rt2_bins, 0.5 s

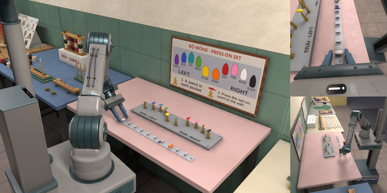R 393 286 843, 11 -70 -70, -99 -16 0, 39. Base. Camera -280 -731 1581, 56 69 -45, 78 -63 1

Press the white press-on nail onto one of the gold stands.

0 128 127 128 148 131 128 166 128 128 128
